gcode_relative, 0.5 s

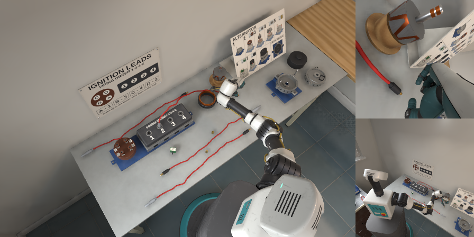R 299 -702 58, -44 -14 -89, 31 -95 0, 18, tips 17 24 107, 17 70 108, 7 44 74, -10 40 66, -22 39 59. Base. Camera 227 175 1374, 21 -37 -90, -88 -48 -1

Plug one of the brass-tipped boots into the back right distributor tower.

G91 G1 X2.5 Y-2.1 Z-17.1 A0.4 B-1.3 C2.0 S18.7
